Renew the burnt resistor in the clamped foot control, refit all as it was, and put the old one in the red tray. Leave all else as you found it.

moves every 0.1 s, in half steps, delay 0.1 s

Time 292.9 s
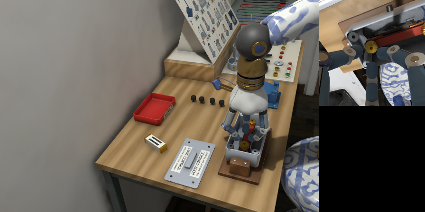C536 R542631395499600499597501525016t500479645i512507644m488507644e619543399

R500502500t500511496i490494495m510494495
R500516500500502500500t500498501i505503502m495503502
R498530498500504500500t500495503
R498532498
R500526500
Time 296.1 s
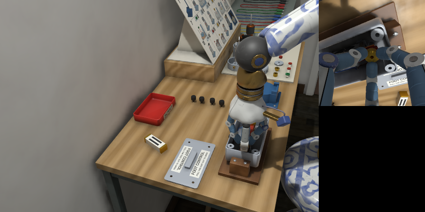C536 R542638395499600499409498458015t500484646i514508645m487508645e617543401

R500502500502392500500t500509496i493494496m510495495
R498502500500392498500t500504498i497497499m505498498
R498502500500392498500
R500502500500392500500
R500502500500390502500
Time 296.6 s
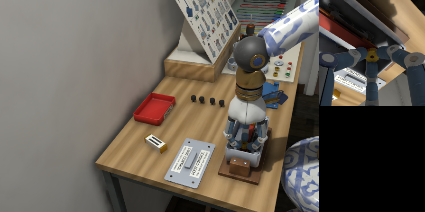C536 R542638395499600499489499401017t500484646i515508646m486508646e616543401

R500502500500390500500t500505498
R500502500502392500500i495496498
R500502500502392500500t500506498i494496497m506497497
R500502500500390500500i493495497m507496497
R500502500500394500500t500507497m508495496
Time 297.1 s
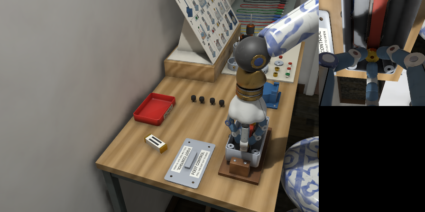C536 R542638395499600500581500441016t500484646i514508646m486508646e616543401

R500502500500406500500
R500504500500422500500i493494496m509495496
R500504500500456500500
R500502500500486500500
hold
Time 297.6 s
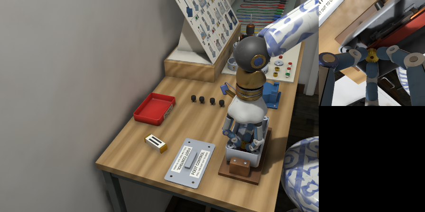C536 R542638395499600500600501494016t500485646i514508646m486508646e616543401

hold
R500500500500500500500t500504498i497496498m506498497
hold
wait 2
R500502500i497497498m505498498
R500504500500506500500t500502499i499499499m502499499
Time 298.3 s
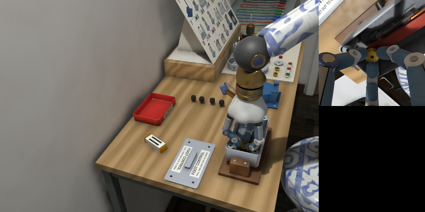C536 R542638395499600500600501494016t500484646i515508646m486508646e617543401

R500500502500532500500t500499500i501500500m499500500
R500496502500564500500t500499500i501500500m499500500
R500494500500588500500t500499500i501501500m499500500
R500494500500604500500t500499500
R500496500500608500500
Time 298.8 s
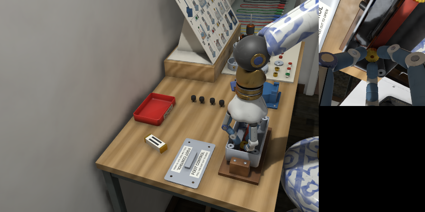C536 R542637395499600500583501444019t500483646i516509646m485509646e617543401

R500498500500610500500t500498500m499500500
R500500500500610500500i501501501m498501501
R500500500500610500500
R500500500500610500500t500499501
R500500500500608500500
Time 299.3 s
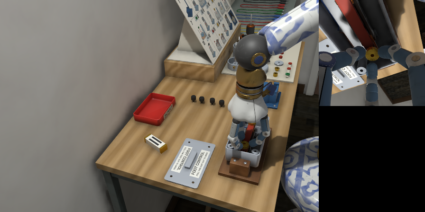C536 R542637395499600500493500400023t500481646i517510646m483510647e617543401

R500500500498610500500
R500500500498610500500
R500500500500608500500
R500498500500610500500
R500498500500608500500
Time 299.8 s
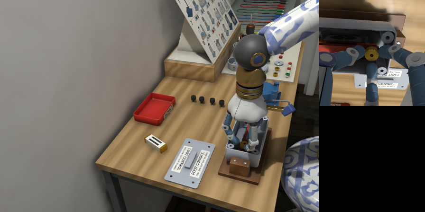C536 R542637395499600500410499456024t500480647i517510647m483510647e617543400

R500500500500608500500
R500500500500608500500
R500500500500610500500
R500500500500610500500
R500500500500610502500
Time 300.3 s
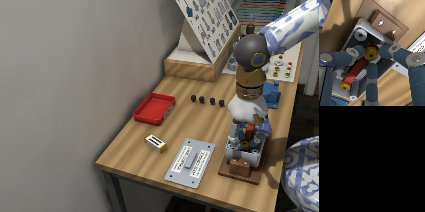C536 R542637395499600500417499556024t500480647i517510647m483510647e617543400

R502500500500608502500
R502500502498610500500
R500500500498608500500
R500498500500610500500
R500498500500610500500
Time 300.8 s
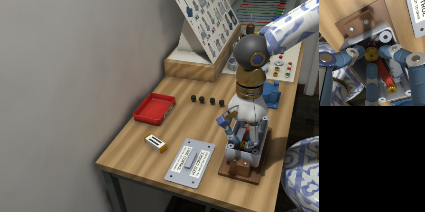C536 R542637395499600499506501600024t500480647i517510647m483510647e617543399

R500500500500610500500
R500502500500608500500
R500502500500606500500
R500506500500596500500
R500508500500578500500
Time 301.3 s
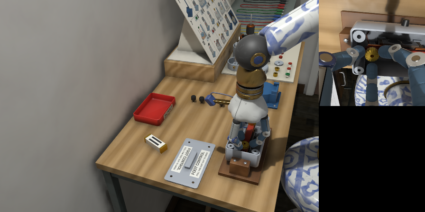C536 R542638395499600500589501546024t500480647i517510647m483510647e617543399

R500504500500544500500
R500500500500516500500
hold
Rm498499500
Rt500503500i498499500m501497500
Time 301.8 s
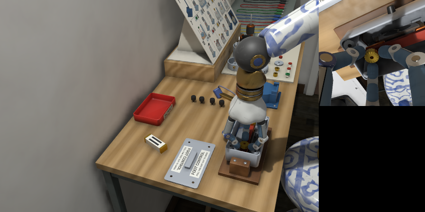C536 R542638395499600500598501520023t500480647i517510647m484511646e617543399

Rt500506500i496498500m503497500
Ri496498500m503497500
Rt500503498i497498498m503498498
R500502500500494500500t500507496i491495495m509494495
R500502500500470500500t500512493i485491491m515491491
R500500500500442500500t500512494i484491491m515490491
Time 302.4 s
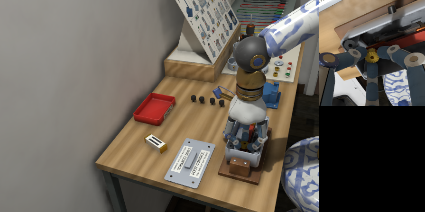C536 R542639395499600500597501525018t500484646i515509646m486509646e617543399

R500500500500418500500
R500500500500404500500i486491492m515492492
R500500500500398500500i487490492m516493491
R500500500500398500500i488490492
R500502500500398500500
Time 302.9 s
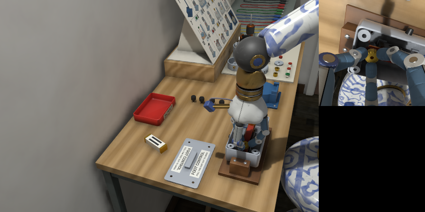C536 R542638395499600500546501589016t500484646i513509646m485507646e617543399

R500502500500398500500
R500502500500398500500
R500502502500398500500m516494492
R500502502500398500500
R500502500500398500500
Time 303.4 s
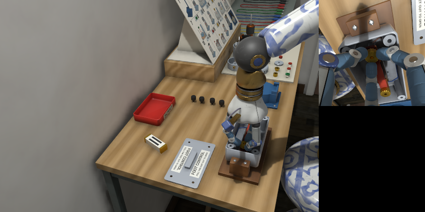C536 R542638395499600500452500588015t500484646i513508645m486508645e617543399

R500502500500396500500
R500502502500398500500
R500502502502398500500
R500502500502398500500
R500502500500398500500
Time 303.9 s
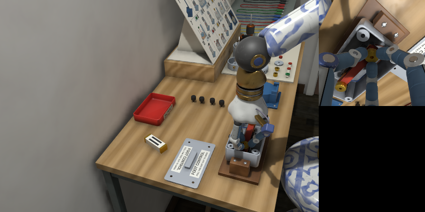C536 R542638395499600500400499510015t500484646i513508645m487508645e617543400

R498502502500398500500
R498502502500396500500t500507497i494494497m509497496
R500504500500396500500t500504498i499497499m503500499
R500508500502398498500i497499499m502498499
R500508500502398498500t500501500i495498498m503497498
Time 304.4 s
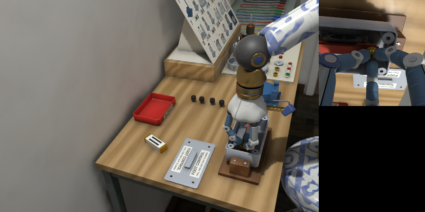C536 R542638395499600499437499423009t500489644i512506644m490507644e617543400

R500508502500398500500
R500508502500398500500t500503499i493497497m505496497
R500508502502398500500t500503499i492496497m506496497
R500508502500398500500t500504498i492495496m508495496
R500508502500396500500t500505498i490494495m509494495
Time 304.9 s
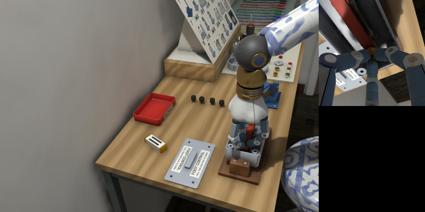C536 R542638395499600500529500404009t500489644i511507644m489507644e617543400

R500508502502398500500
R500508502502398500500t500506497i488493494m511493494
R498508502500400500500
R498508502500410500500
R498508502502428500500
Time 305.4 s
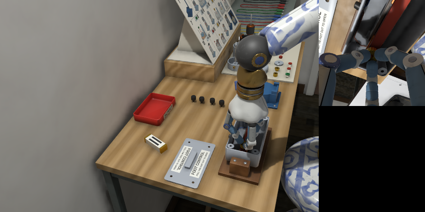C536 R542638395499600499595501468009t500489644i511507644m489507644e617543401

R498508502502458500500
R498508502500486500500
hold
hold
R498500500500500500500
hold
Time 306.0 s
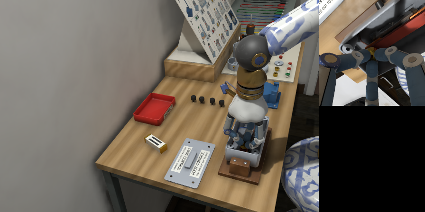C536 R542638395499600500600501495008t500489644i511507644m489507644e617543401

hold
Ri489493493
R500500500500500500500
hold
hold
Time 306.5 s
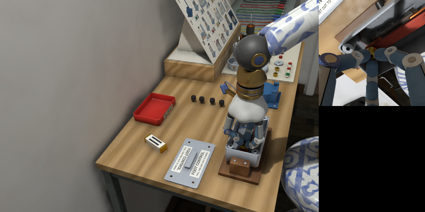C536 R542637395499600500600501496008t500489644i511506645m489507644e617543401

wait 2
R498504502t500505497i490495494m509494494
R498508502500508500500t500499500i497499498m502498498
R498506502500536500500t500493502i504503501m495502501
R498502502500566500500t500491503i506504502m493503502
R498498500500588500500t500489504i507504503m492504503
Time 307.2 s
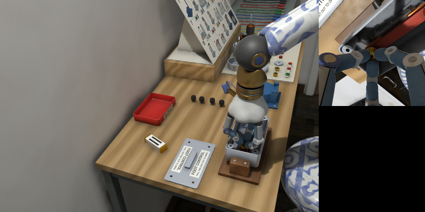C536 R542638395499600500597501477011t500487644i512507644m488508644e617543400

R500496500500604500500i506503503m493503503
R500496500500610502500t500498501i502501501m498501501
R500498500500610502500t500501500
R500500500500608500500
R500500500498608500500i499500499
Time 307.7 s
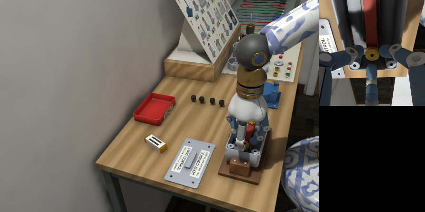C536 R542637395498600500534501406026t500479647i518510647m481511647e617543400

R500500500498610500500m501500500
R500500500500610500500
R500500500500610500500
R500500500498610500500
R500500502498610500500
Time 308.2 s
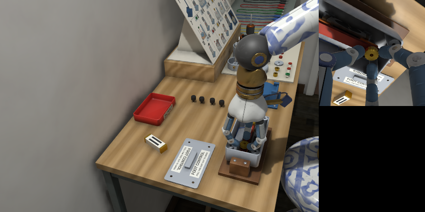C536 R542637395499600500436499423025t500479647i517510646m482511647e617543400

R500500500500610500500
R500500500500610500500
R500500500500610500500
R500500500500610500500
R502498500498610500500
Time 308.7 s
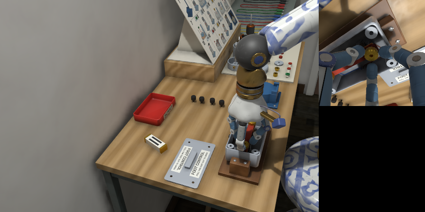C536 R542637395499600500402499518025t500479647i517510646m482511647e617543399

R500498500498608500500
R500500502500610500500
R500500500500610500500
R500500500500610502500
R500500500500610502500
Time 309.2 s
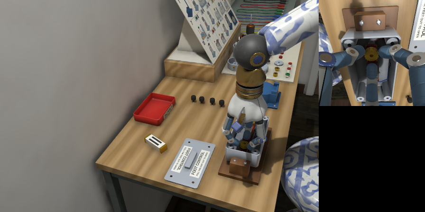C536 R542637395499600500466500594025t500479647i517510646m482511647e617543399

R500500500500608500500
R500500500500608500500
R500500500500610500500
R502500500500610500500
R500502500500608500500
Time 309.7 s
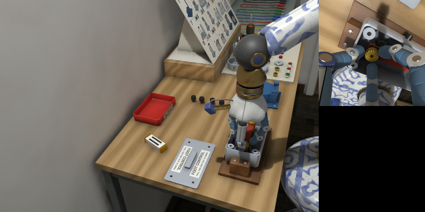C536 R542637395499600500565501576025t500479647i517510646m482511647e617543398

R500506500500596500500
R500508500500578500500
R500504500500544500500
hold
R500500500500502500500m499499500
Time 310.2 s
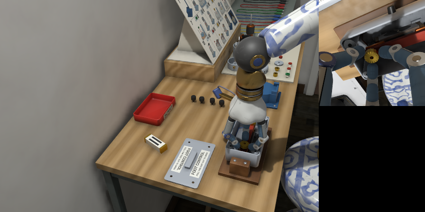C536 R542638395499600500598501519024t500480647i517510646m483511647e617543398

hold
Rt500504500i499499501m502497500
Rt500506499i497498500m504496500
Rt500505500i496497500
Rt500502499i499499499m501499499
R500502500500496500500t500506497i494496497m507495496
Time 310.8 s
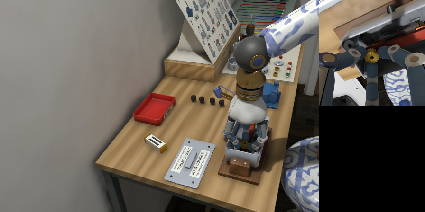C536 R542638395499600500598501519019t500483647i515509647m485509647e617543398

R500502500500470500500t500510495i489494494m512492493
R500500500500440500500
R500500500500418500500t500510495i489493494m512493493
R500500500500404500500t500511495i489492494m514493493
R500500500500400500500t500512494i487491492m516492491
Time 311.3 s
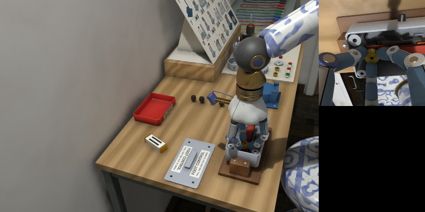C536 R542639395499600500578501563017t500484646i514509646m485508646e617543398

R500498500500396500500t500513494m517492491
R500498500500398500500
R500500502500398500500i487491492
R500500502500398500500
R500500500500396500500
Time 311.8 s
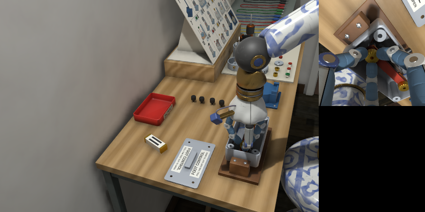C536 R542638395499600500491500600016t500484646i513509645m486508646e617543399

R500500500500396500500
R500500502500396500500
R500500502500398500500
R500500502500398500500
R500500500502398500500
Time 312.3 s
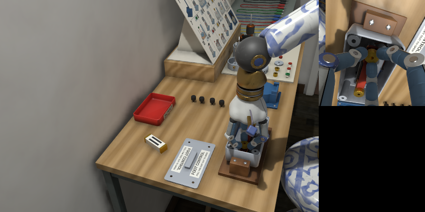C536 R542638395499600500412499548016t500484646i514508645m486508646e617543399

R498500500502398500500
R498500502500398498500
R500500502500398498500
R500500500500396500500
R500500500500396500500
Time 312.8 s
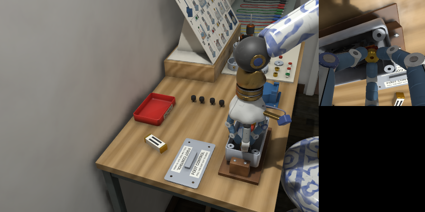C536 R542638395499600500411499454016t500484646i514508646m486508646e617543399

R498500500502398500500
R498500500502398500500
R500500500500398500500
R500500500500396500500i487491493
R500500500500398500500
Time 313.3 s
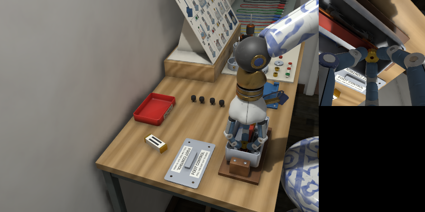C536 R542638395499600500489500401016t500484646i514508646m486508646e617543400

R500500500502398500500
R500500500502398500500
R500500500500396500500
R500500500500398498500
R500500500500402500500
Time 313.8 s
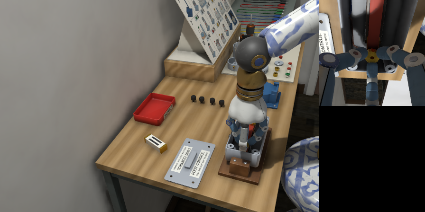C536 R542638395499600500576501436016t500484646i514508646m486508646e617543400

R500500500500412500500
R500500500500426500500
R500500500500458500500
R500500502500486500500
Rt500509496i491493495m511494494
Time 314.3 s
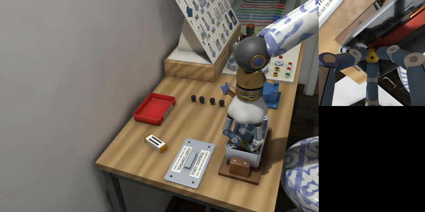C536 R542638395499600500600501493016t500484646i514508646m486509646e617543400

hold
Rt500507496i493495496m509495495
Rt500503499i498498499m504498499
R500500500500504500500t500499500i501500500m501500500
R500498500500532500500t500499500i501500500m499500500
R500494500500564500500t500498500i501501500m499501500
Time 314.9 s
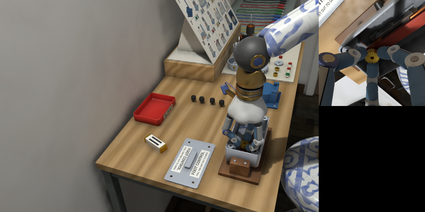C536 R542638395499600500598501483020t500482647i516509646m485510647e617543400

R500492500500588500500i501501500
R500494500500604500500m499500499
R500496500500608500500t500499500
R500498500500608500500t500499500m499500500
R500500500500608500500t500499500
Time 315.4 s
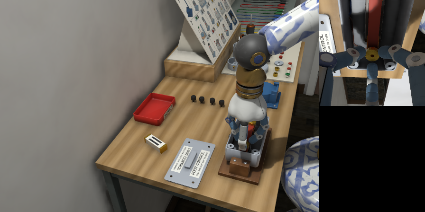C536 R542637395499600500544500410023t500481647i517510646m484510646e617543400

R500500500500610500500t500499500
R500500500500608500500m499500500
R500500500500610500500i501500500
R500500500500610500500
R500498500500610502500
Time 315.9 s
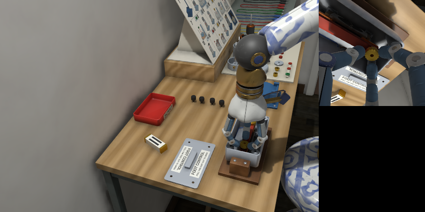C536 R542637395499600500443500418024t500480647i517510646m482510646e617543399

R500498500500608502500
R500500500498610500500
R500500500498610500500
R500500500500608500500
R502500500500610500500
